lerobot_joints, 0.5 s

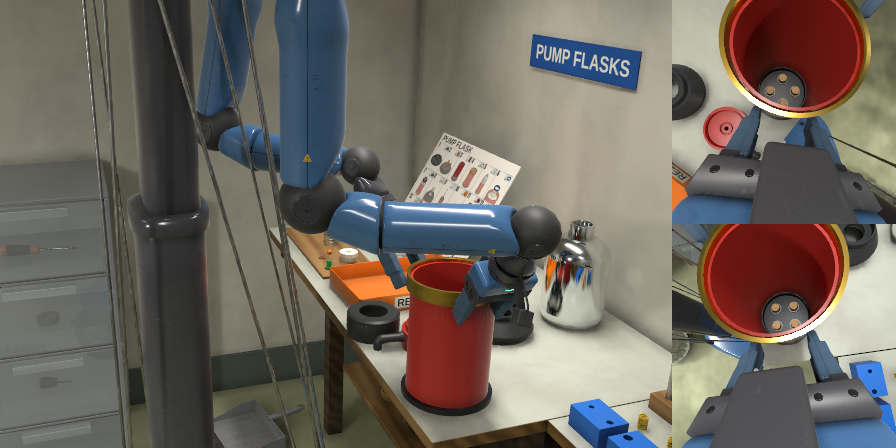R joints 26 -8 100 32 -106 -111, 351 -219 196, -1 57 -82, 100 1 0, 60. L joints -45 -21 110 10 -56 -18, 303 -51 197, 29 -49 -82, -86 -50 0, 60. Torso joints 837. Base. Camera -240 -1204 735, 31 89 -33, 95 -32 2
{"right_j1.pos": 25.8, "right_j2.pos": -8.4, "right_j3.pos": 99.8, "right_j4.pos": 32.3, "right_j5.pos": -105.9, "right_j6.pos": -111.2, "right_grip.pos": 64, "left_j1.pos": -44.6, "left_j2.pos": -20.7, "left_j3.pos": 110.1, "left_j4.pos": 10.4, "left_j5.pos": -56.1, "left_j6.pos": -18.3, "left_grip.pos": 63, "t1.pos": 836.6, "forward.pos": 0.0, "left.pos": 0.0, "turn_left.pos": 0.0}

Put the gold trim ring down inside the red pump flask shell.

{"right_j1.pos": 25.7, "right_j2.pos": -7.7, "right_j3.pos": 93.7, "right_j4.pos": 31.7, "right_j5.pos": -101.5, "right_j6.pos": -114.2, "right_grip.pos": 64, "left_j1.pos": -44.5, "left_j2.pos": -19.8, "left_j3.pos": 104.3, "left_j4.pos": 11.3, "left_j5.pos": -51.2, "left_j6.pos": -19.8, "left_grip.pos": 63, "t1.pos": 836.6, "forward.pos": -0.1, "left.pos": 0.2, "turn_left.pos": 0.0}
